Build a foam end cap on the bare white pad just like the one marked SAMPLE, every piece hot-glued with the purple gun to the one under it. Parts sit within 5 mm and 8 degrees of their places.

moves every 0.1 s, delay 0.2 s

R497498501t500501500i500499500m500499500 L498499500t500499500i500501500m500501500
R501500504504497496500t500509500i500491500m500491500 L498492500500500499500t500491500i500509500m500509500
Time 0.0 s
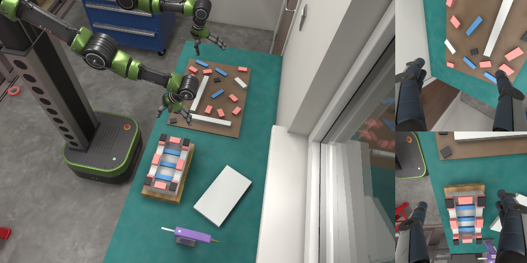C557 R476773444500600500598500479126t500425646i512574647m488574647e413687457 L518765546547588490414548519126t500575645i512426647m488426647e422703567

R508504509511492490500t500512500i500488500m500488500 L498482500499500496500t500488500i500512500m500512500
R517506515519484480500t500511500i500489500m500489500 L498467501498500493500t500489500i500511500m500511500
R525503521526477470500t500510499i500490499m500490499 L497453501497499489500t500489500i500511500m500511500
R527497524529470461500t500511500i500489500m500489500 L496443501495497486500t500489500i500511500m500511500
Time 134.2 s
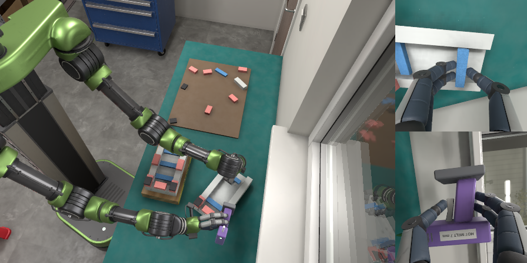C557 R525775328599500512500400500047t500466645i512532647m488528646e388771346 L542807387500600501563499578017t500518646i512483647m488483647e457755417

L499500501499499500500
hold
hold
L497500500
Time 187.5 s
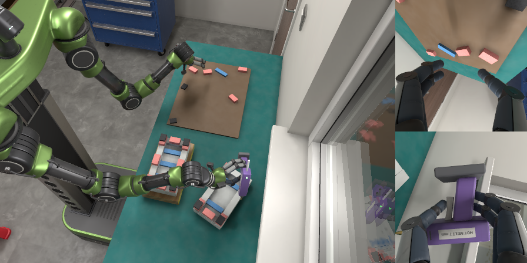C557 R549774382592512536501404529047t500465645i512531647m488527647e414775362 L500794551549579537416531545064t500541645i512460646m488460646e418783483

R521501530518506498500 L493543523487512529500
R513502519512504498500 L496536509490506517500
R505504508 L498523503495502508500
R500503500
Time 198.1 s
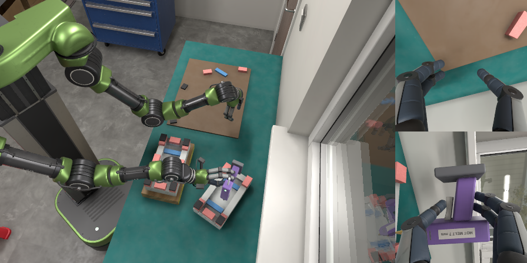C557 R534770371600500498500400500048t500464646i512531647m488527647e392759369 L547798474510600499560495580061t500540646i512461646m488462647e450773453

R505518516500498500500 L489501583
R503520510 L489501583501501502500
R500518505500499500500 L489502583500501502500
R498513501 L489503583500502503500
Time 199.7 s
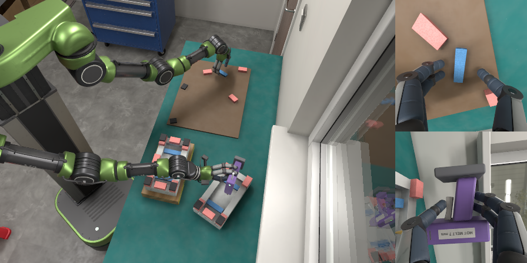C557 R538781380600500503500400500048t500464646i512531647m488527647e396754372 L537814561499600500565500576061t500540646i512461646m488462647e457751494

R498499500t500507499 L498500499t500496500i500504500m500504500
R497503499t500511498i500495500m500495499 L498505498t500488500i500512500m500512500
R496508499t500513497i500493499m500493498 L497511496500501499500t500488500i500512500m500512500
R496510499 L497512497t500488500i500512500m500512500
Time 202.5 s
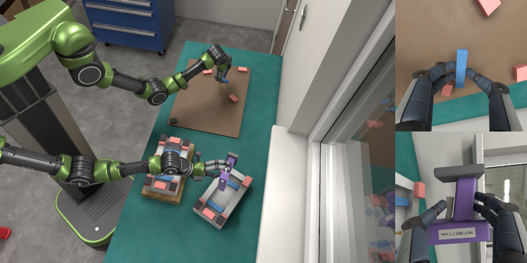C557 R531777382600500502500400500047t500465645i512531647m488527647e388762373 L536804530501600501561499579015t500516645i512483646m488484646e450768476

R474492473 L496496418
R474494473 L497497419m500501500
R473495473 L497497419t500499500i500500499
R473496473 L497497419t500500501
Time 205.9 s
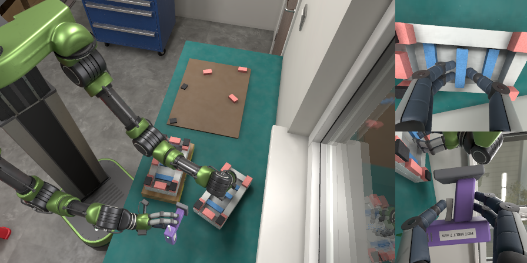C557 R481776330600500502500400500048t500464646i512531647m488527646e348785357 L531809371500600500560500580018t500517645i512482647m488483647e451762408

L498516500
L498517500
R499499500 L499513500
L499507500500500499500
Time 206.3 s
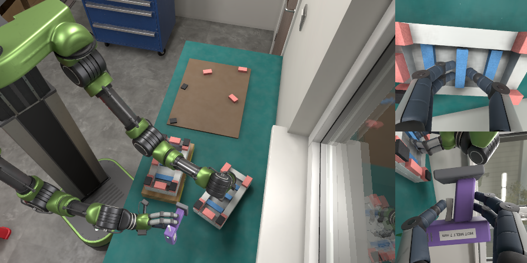C557 R481776329600499502499400500048t500464646i512531647m488527646e348785357 L531811371500600500560500580018t500517645i512482647m488483647e451762408

hold
hold
hold
R499493500
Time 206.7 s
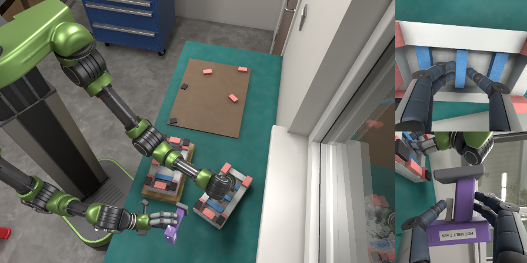C557 R481776329600499502499400500048t500464646i512531647m488527646e348785357 L531816371501600500560500580018t500517645i512482647m488483647e451763408

R498485499 Lt500500501m500500501
R496477494 Lt500502500i500498500m500498500
R494473488500501500500 L499498501t500503500i500497500m500497500
R491475480 L499493501t500505500i500495500m500495500
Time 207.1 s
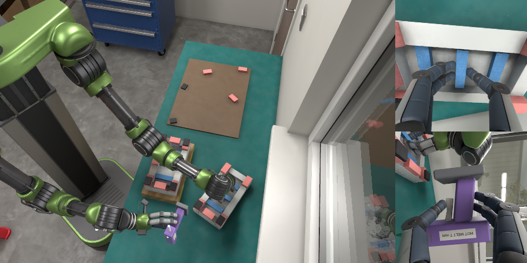C557 R481774329600500502500400500048t500464646i512531647m488527646e348785357 L531816371501600500560500580018t500517646i512482647m488483647e450763408

R488480474500502500500 L500484502t500509500i500492500m500492500
R486486469500502500500 L503473509500499500500t500510500i500491500m500491500
R485490468500502500500 L509467520
R485493467500502500500 L519472538500497500500
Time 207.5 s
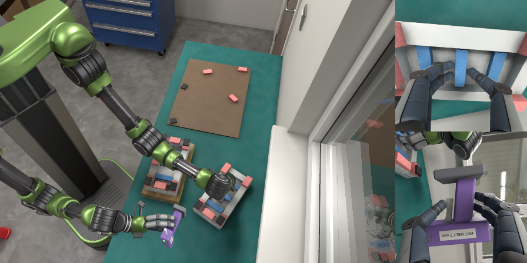C557 R478766323600500501500400500048t500464646i512531647m488527646e350784354 L531814371501600500560500580028t500522646i512478647m488478647e450763409

R485495467500503500500 L528481553500496500500
R485496467 L533490563500496500500
R486497467499503500500 L535494567500496500500
R485498467 L535497567500496500500
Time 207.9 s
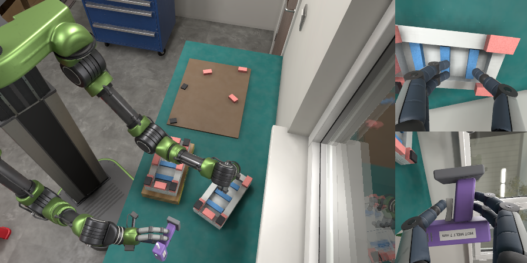C557 R473764311600500498500400500048t500464646i512531647m488527646e350784351 L537805382501600500558500582042t500530646i512471647m488471647e454762413

R485499467500502500500 L535498567500496500500
R484501466500502500500 L535500567501496500500
R485502467500503500500 L534502566501497500500
R486505469 L533504562500497499500
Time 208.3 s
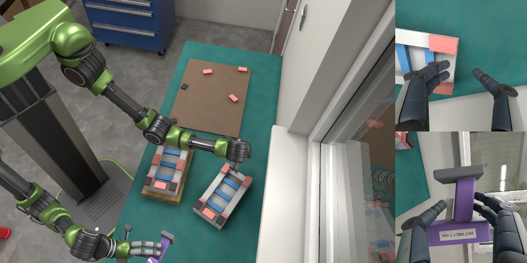C557 R469763301600500496500400500048t500464646i512531647m488527646e349783347 L549804403500600500554500584042t500530646i512471647m488471647e461760423

R488508474500502500500 L528507556500498499500
R492509483 L520510540500498499500
R495509491 L511511523
R497506497 L503508509
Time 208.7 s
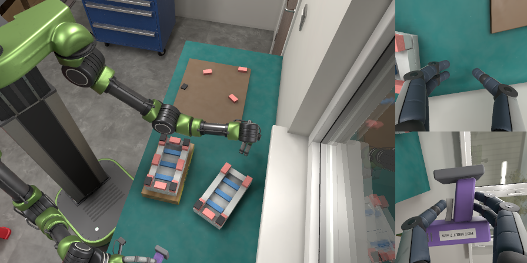C557 R465765289600500493500400500048t500464646i512531647m488527646e349783344 L561805425500600500551500586042t500530646i512471647m488471647e469755432

L500503503
hold
L498499500
hold
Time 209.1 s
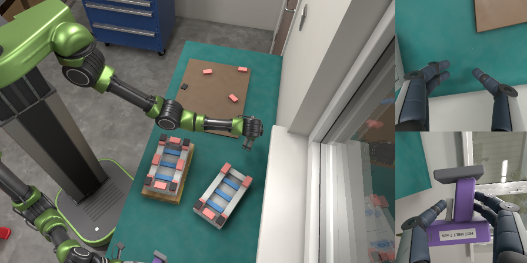C557 R463768286600500493500400500048t500464646i512531647m488527646e348783344 L566809434500600500550500587042t500530646i512471647m488471647e471752434

B500501501
B497509507
B491523519
B485537531
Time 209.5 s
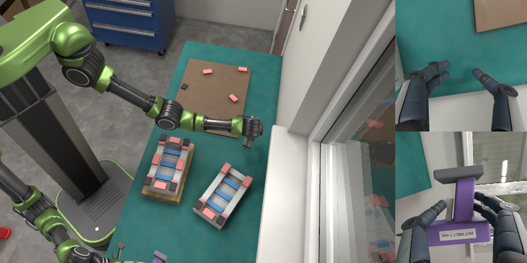C557 R464768287600500493500400500048t500464646i512531647m488527646e348783344 L565809435500600500550500587042t500530646i512471647m488471647e471753434

B482546539
R502496508 B481549542
B482545539
B486535530
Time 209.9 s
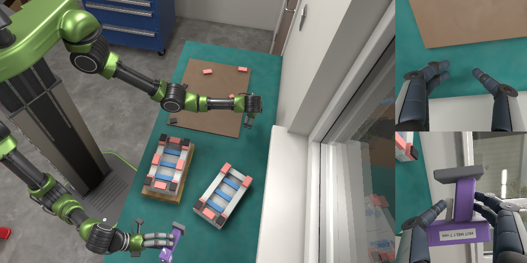C557 R482768315600500503500400500048t500464646i512531647m488527646e359783358 L569809472500600500541500591042t500530646i512471647m488471647e475753458

B492519517
B497509509
B498514512
B496528523
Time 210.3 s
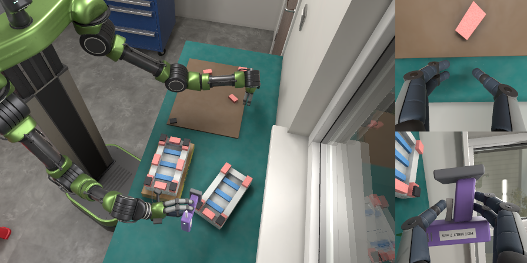C557 R494768339600500510500400501048t500464646i512531647m488527646e370783375 L570810502500600499534501594042t500530646i512471647m488471647e476753485

B493542533
B491550539
B491551539
B492544535
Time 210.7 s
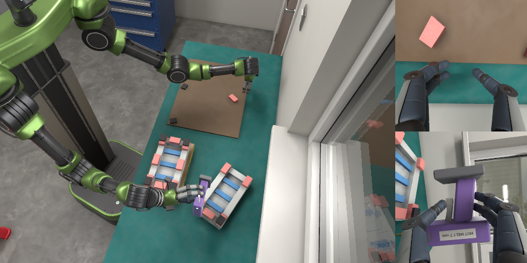C557 R507768360598500518500400500048t500464646i512531647m488527646e379783385 L570809528500600501527499596042t500530646i512471647m488471647e478752502

B494532526
B497517514
hold
hold
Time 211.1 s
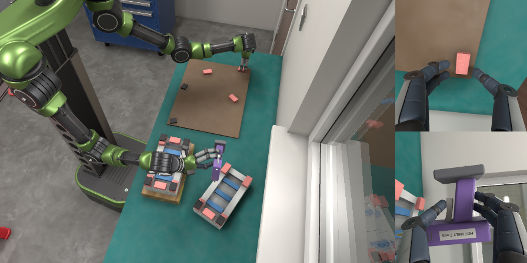C557 R522768393596501526500400501048t500464646i512531647m488527646e393783406 L568810566500600499518501598042t500530646i512471647m488471647e479753532

hold
hold
hold
hold
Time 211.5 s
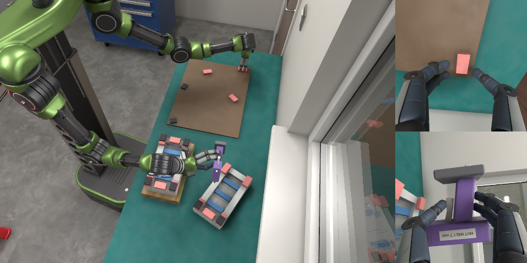C557 R521768391596500526500400500048t500464646i512531647m488527646e393783407 L568809564500600501518499598042t500530646i512471647m488471647e479753534

hold
hold
hold
hold
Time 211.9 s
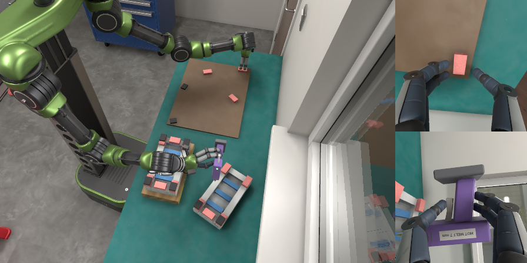C557 R522768392596500527500400500048t500464646i512531647m488527646e394783408 L568809566500600500518500598042t500530646i512471647m488471647e479753534

hold
L499500500
L499508498500501500500
L499516497
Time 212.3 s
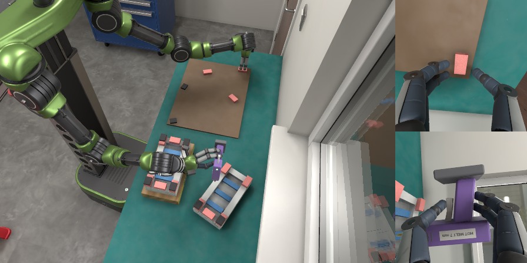C557 R522768392596500527500400500048t500464646i512531647m488527646e394783408 L568809565500600500518500598042t500530646i512471647m488471647e479753534

L499519497
L499517499
L498512500
L498508500
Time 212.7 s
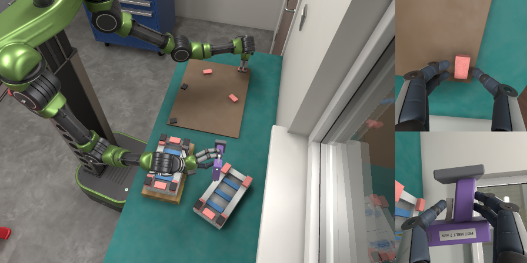C557 R522768392596500527500400500048t500464646i512531647m488527646e394783408 L569815565500600500519500598042t500530646i512471647m488471647e480752534

L498504500
hold
hold
hold
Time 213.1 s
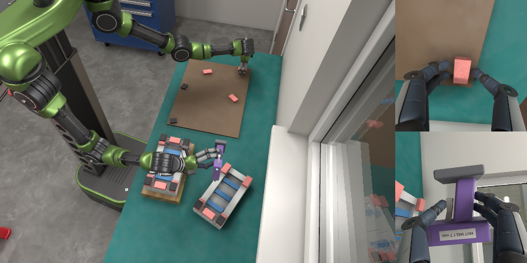C557 R522768392596500527500400500048t500464646i512531647m488527646e394783408 L568818565500600500519500598042t500530646i512471647m488471647e480752534

R499514501t500508499i500496499m500497500 L498498499t500496500i500505500m500505500
R499527503t500511497i500494498m500494499 Lt500495500
R498533503t500513497i500492498m500492499 Lt500495500i500505500m500505500
R498527501 Lt500495500i500505500m500505500
R497516498i500493499 Lt500495500i500505500m500505500
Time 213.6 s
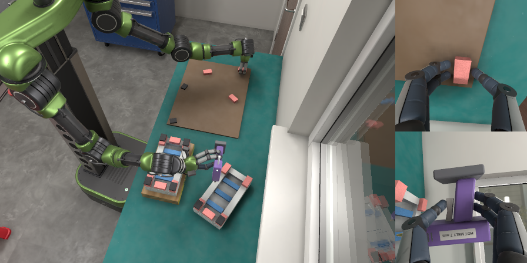C557 R522772392596500527500400500046t500466645i512530647m488527647e392783408 L568818565500600500519500598036t500527646i512474647m488474647e480752534

R495507495 Lt500497499i500502499m500502499
R494501493 Lt500494498i500505499m500505499
R493499493 Lt500491497i500507498m500507498
Lt500491497i500508498m500508498
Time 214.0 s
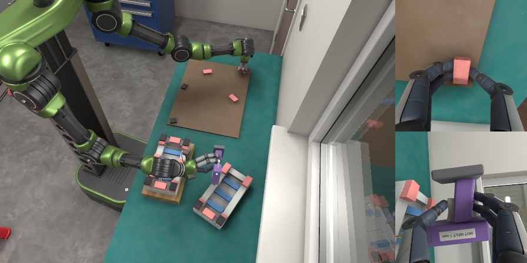C557 R521780392596500527500400500043t500468645i512529646m488525647e390784409 L568818565500600500519500598027t500522646i512479647m488479647e480752534

Lt500491497
Lt500492498m500507498
Lt500493498
Lt500495499
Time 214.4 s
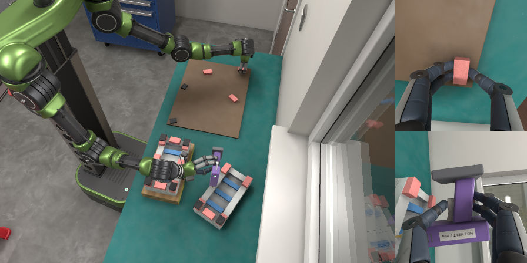C557 R520780391596500526500400500043t500468645i512529646m488525647e389785409 L568818565500600500519500598022t500519644i512481646m488481646e480752534

L498496500t500497500i500504499m500504499
Rt500507499i500496499m500496499 L498490499t500498500i500503499m500503499
R499498499t500506499i500497499m500497499 L498482497500501499500t500498500i500502500m500502500
R499496499t500505499 L495469485500505499500
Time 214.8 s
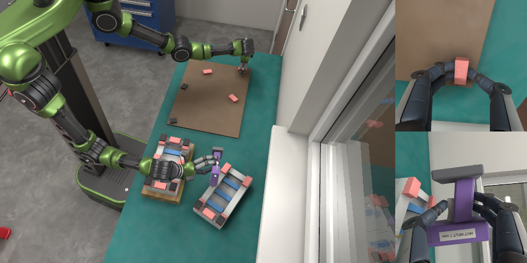C557 R520780391596500527500400500043t500468645i512529646m488525647e389785409 L568818565500600500519500598019t500518644i512482646m488482646e480752534

R498493499i500498499m500498499 L490460471500509500500
R498490499t500505500 L485463451500514500500
R498487499i500498500m500498500 L482473437500519500500
R499483499t500505500 L479484428500522501500t500498500
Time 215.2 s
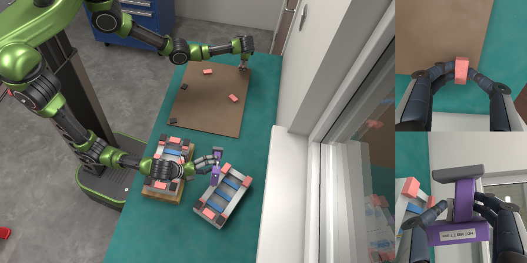C557 R520779391596500527500400500045t500466645i512530646m488526647e389784409 L567809561501600500523500597020t500519645i512482646m488482646e477756532

R499479497 L479489426500523501500t500499500i500501500
R501478492 L478492426500523501500m500501500
R503480486 L479493426500523500500
R505484480 L479495426499524500500i500501500
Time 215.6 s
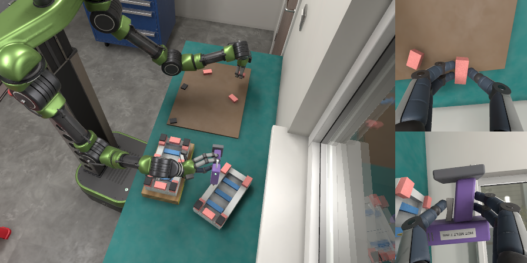C557 R520774390596500526500400500047t500465646i512531647m488527647e391784408 L561802537501600500546499589020t500519645i512482646m488482646e468766522

R506488477 L479496426499524500500t500499500m500501500
R507491475 L479496426499525500500t500500499
R507493474500501499500 L479497426500525500500t500500499i500501500
R506495474 L479497427500525500500m500501500
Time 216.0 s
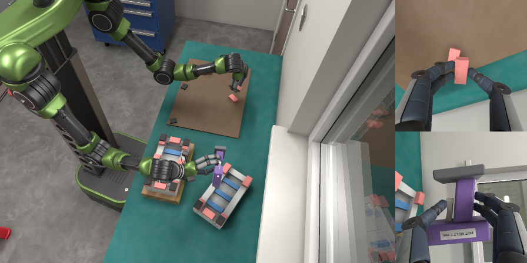C557 R522768384596500527500400500047t500465646i512531647m488527647e395782404 L554800511501600500570499572021t500519645i512481647m488482647e460771512

R506495474500501500500 L479498427500525501500t500499500
R506496474 L479497427499524500500t500497500i500502499m500502499
R507497474 L479498427499524500500
R507498474t500505499i500498500 L479498427499524500500
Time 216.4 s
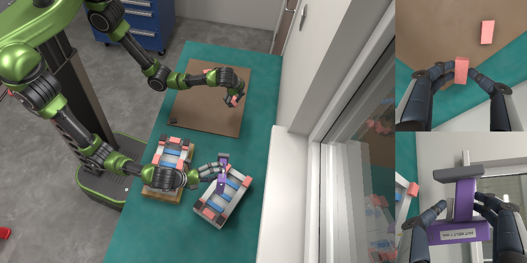C557 R525766375597500526500400500047t500465646i512531647m488527647e399779400 L547799485501600501588499547022t500520645i512481647m488482647e455774504

R507497475 L479498427500525500500
R507498475 L479498427500524500500t500498500
R507498475 L480499427499524500500t500499500i500501500m500501500
R507498475 L479500427499524500500
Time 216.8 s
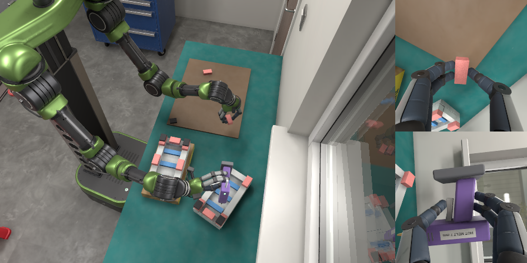C557 R527766367597500526500400500048t500465646i512531647m488527647e404776395 L541799462501600500597499523021t500519645i512482647m488482647e452773495

R507499474 L479499427499524500500
R507499474 L479500428499523500500
R507499474 L479500427499522500500t500499500
R507500475 L479501427499522500500i500501500
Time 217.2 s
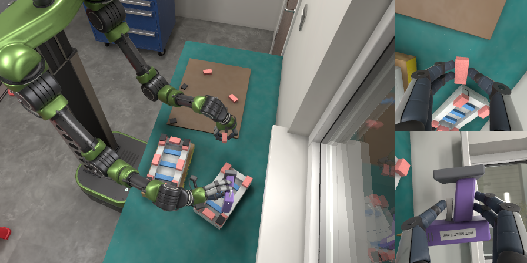C557 R530766356597500526500400500048t500465645i512531647m488527647e408772389 L533799432501600501599499489021t500520646i512481647m488482647e451769486

R507500476 L479501427499522500500m500501500
R507502476 L479502427499521500500
R506503477 L480503429499520500500
R506506480500499500500 L482509437499518500500t500499499
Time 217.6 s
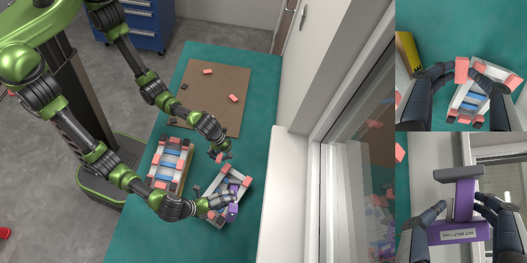C557 R533766347597500526500400500048t500465645i512531647m488527647e411767383 L526799406500600501593500463022t500520646i512481647m488482647e451762474

R505508485 L485514450499514500500
R502508491 L490516470499509500500
R500507497 L496512488
L499507499
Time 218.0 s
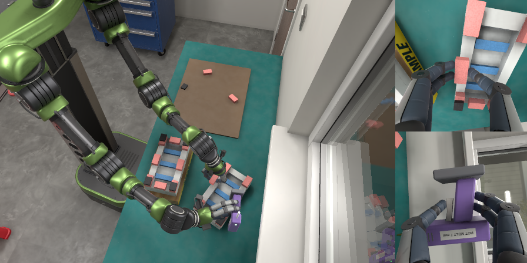C557 R536769339596500527500400499048t500465645i512531647m488527647e415761378 L519803382500600501582500443022t500520646i512481647m488481647e452750461

hold
hold
hold
Lm500501499
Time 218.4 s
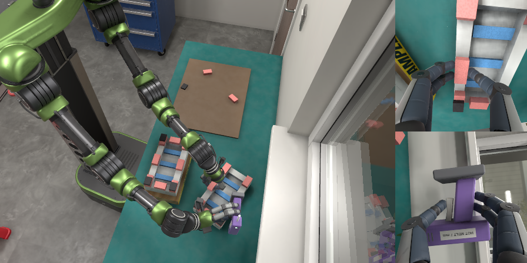C557 R536771337596500527500400499048t500465645i512531647m488527647e415760377 L519806379500600500580500440022t500520645i512481647m488481647e452747459

hold
hold
R500497503 L499498503t500498500i500502499m500502500
L499499504t500497500
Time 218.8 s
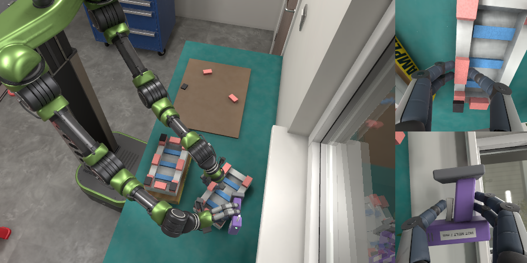C557 R536771337596500527500400499048t500465645i512531647m488527647e415760377 L519806379500600500580500440022t500520645i512481647m488481647e452748459

L500499504t500497499
R499498502 Lm500502499
Lt500498499
R499498502 Lt500499500
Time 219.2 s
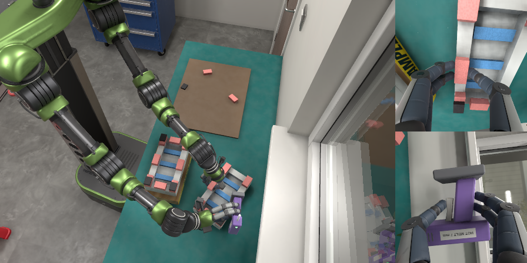C557 R536771338596500527500400499048t500465645i512531647m488527647e415760378 L519807379500600500580500440021t500520646i512481647m488482647e452748460

hold
R499498502 L499499502t500498500
L500503502499499500500
L501506501m500501500
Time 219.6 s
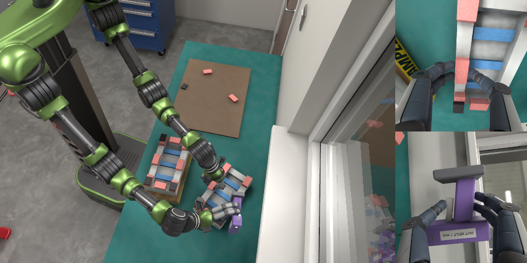C557 R536771338596500527500400499048t500465645i512531647m488527647e415760378 L519806379500600500580500440021t500520646i512482646m488482646e452748460

L501509501i500501500
L501507501t500499499
Lm500501500
L499501502
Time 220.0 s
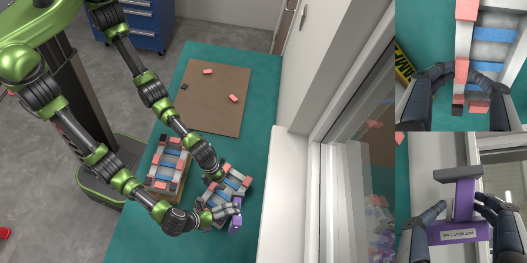C557 R536771338596500527500400499048t500465645i512531647m488527647e415761378 L519809379500600499580500441021t500520646i512481647m488482647e453748459

hold
Lt500497499i500502499m500502499
hold
Lt500498500
Lt500500501i500500501m500500501
Lt500502500i500498500m500498500
Lt500503500i500497500m500497500
Lt500504500i500496500m500496500
Lt500506500i500493500m500493500
Lt500511500i500488500m500488500
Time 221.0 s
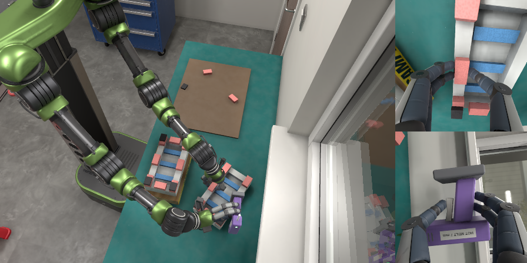C557 R536771338596500527500400499048t500465645i512531647m488527647e415761378 L519810379500600499580500441024t500521645i512480647m488480647e453747459

Lt500510500
hold
hold
hold
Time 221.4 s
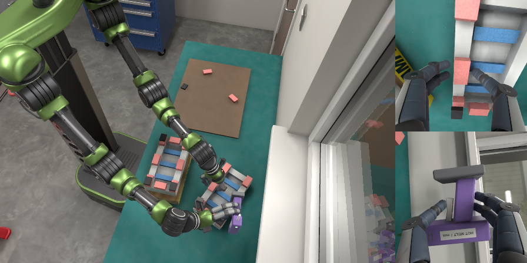C557 R536771338596500527500400499048t500465645i512531647m488527647e415761378 L519810379500600499580500441041t500529646i512472647m488472647e453747459

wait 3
L499496502
L499489502
L499479502
L499467502
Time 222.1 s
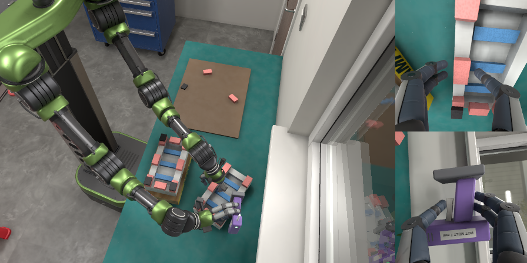C557 R536771338596500527500400499048t500465645i512531647m488527647e415761378 L519810379500600499580500441050t500534646i512467647m488467647e453747459

L497457506500499500500
L491450516499497500500
L484452530499494500500
L476462546499491500500
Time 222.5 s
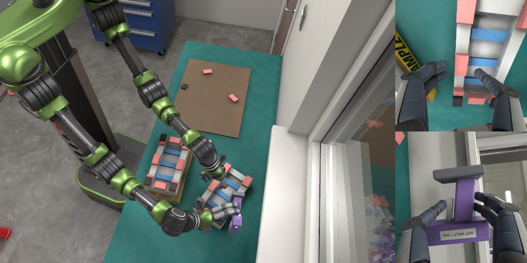C557 R536771338596500527500400499048t500465645i512531647m488527647e415761378 L519800379500600499581499441050t500534646i512467647m488467647e452748460

L470474557499489501500
L466485566498487501500
L464491570498486501500
L463495572498485501500
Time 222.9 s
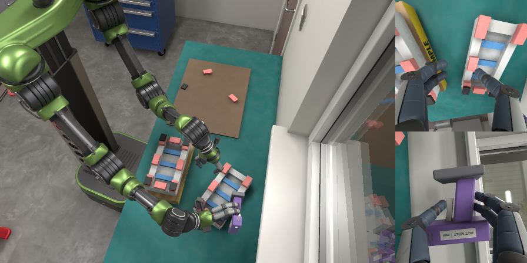C557 R536771338596500527500400499048t500465645i512531647m488527647e415761378 L512786393501600497586498449050t500534646i512467647m488467647e447760468

R500495504 L463497572499484502500
R503486511 L463499572499484502500
R508480525499499500500 L463501572499484502500
R515480544499498500500 L463504572499483502500
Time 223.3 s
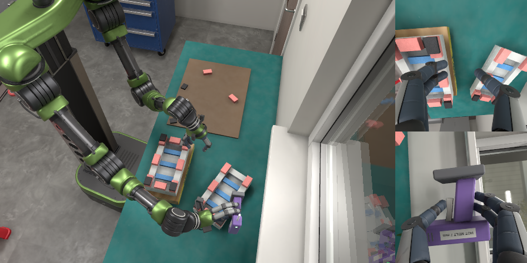C557 R536771338596500527500400499048t500465645i512531647m488527647e415760378 L500783417501600493593496465050t500534646i512467647m488467647e437775483

R521486560 L463507572499483502500
R525491568500497500500 L463510572498482502500
R526495571 L464514571498481502500
R526497571500497500500 L464520569498481502500
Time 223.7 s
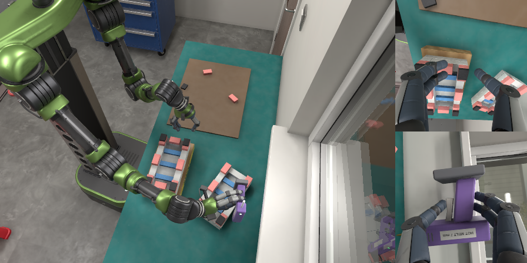C557 R541765351596500528500400500048t500465645i512531647m488527647e417762383 L487784441501600491599497484050t500534646i512467647m488467647e425784499

R526499572500497499500 L467531562499482501500
R526500570499497499500 L473547550499485501500
R524505567 L481557535500489501500
R521513559500498500500 L490556520
